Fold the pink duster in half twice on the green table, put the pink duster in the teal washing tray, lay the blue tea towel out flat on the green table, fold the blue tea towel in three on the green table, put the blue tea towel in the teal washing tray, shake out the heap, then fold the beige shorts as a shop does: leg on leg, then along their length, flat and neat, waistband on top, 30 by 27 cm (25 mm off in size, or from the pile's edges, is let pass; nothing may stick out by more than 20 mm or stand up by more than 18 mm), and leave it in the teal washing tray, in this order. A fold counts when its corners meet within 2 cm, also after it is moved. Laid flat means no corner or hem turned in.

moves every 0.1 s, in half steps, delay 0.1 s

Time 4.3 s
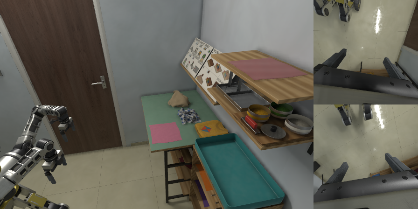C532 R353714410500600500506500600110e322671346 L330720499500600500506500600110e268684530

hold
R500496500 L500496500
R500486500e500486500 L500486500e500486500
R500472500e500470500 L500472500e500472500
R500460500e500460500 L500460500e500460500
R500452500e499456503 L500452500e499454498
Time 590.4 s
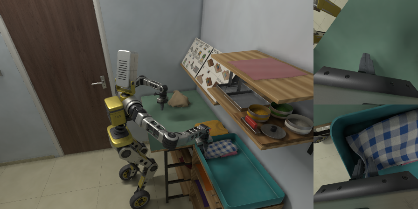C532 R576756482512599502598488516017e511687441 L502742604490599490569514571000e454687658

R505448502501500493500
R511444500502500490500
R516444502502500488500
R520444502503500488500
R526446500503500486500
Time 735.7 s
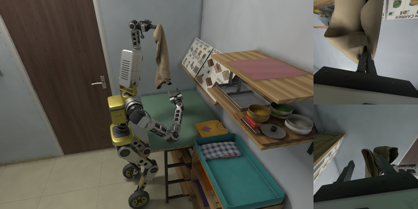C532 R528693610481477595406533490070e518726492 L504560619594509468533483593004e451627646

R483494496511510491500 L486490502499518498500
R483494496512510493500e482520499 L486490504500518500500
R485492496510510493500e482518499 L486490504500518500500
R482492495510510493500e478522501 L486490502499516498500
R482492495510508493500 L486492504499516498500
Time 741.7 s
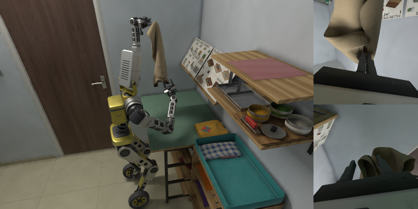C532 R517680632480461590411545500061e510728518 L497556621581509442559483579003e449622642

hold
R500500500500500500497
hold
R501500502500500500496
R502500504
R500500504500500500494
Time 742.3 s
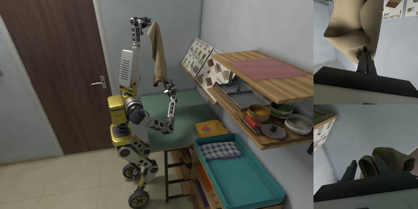C532 R517680632480461590411545500054e510728518 L497556621581509442559483579003e449622642

hold
R499500503500500500493
R500500504
R500498504500500500484
hold
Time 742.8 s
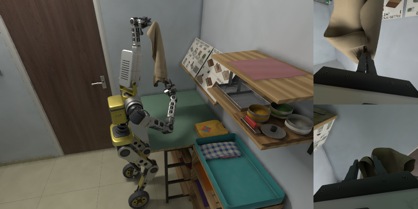C532 R517680633480461590411545500027e510728519 L497556621581509442559483579003e449622642

R499500503
R499500503500500500490
R500500500500500500490
R500500500500500500492
R500500500500500500492
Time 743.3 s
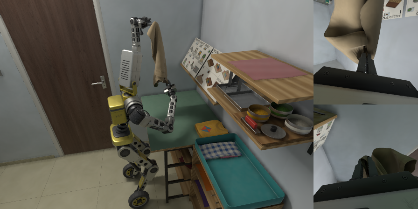C532 R517680634480461590411545500015e510728520 L497556621581509442559483579003e449622642

R500500500500500500495
hold
hold
hold
hold
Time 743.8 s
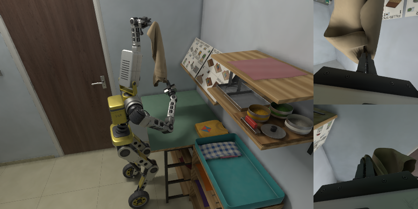C532 R517680634480461590411545500004e510728520 L497556621581509442559483579003e449622642

hold
hold
hold
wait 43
Re490508507
Re478514514
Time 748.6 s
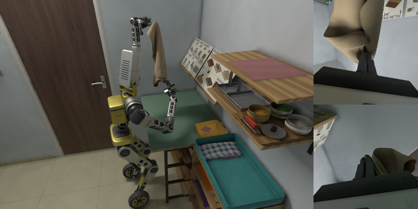C532 R517680634480461590411545500004e510728520 L497556621581509442559483579003e449622642

Re472516516
R500500500499500498500e479512511 L499500503
R504502494494504496500e504500494 L499504507
R506502489489506494500 L500506511
R510502483483508490500 L502510514500498500500
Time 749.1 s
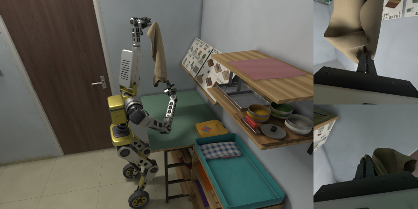C532 R518680633481464592412547500004e506731522 L497557622581509442558483579003e449623643

R513502479479508487500 L501516517
R516500476477510486500 L501520523500496500500
R517498473474512485500 L502524525
R515496469474512485500 L502526525500498500500
R514496468474510485500e537432455 L504526524500498500500
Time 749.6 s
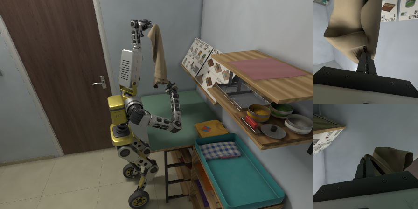C532 R522680627488487598419558497004e524714506 L498562628583509444556483581003e450628648

R514494468474512485500e520460470 L505528526500496500500
R516492467475514487500 L505530526502496499500
R517488464477514486500 L504532529504498498500e495532528
R517484464478516484500 L505534531504498498500
R516478462479518483500 L505538531504496498500
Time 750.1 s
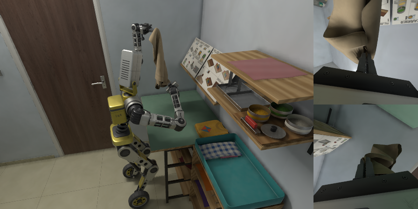C532 R526678617500511599427568492004e531702497 L499570635584510447554481582003e450636655

R517474460479518483500 L506542530506496499500
R515470459478516484500 L506542530506498499500
R515466459478516484500 L506544530506498499500
R514464461478516484500 L507546527506496499500
R513462459478516484500 L510548522
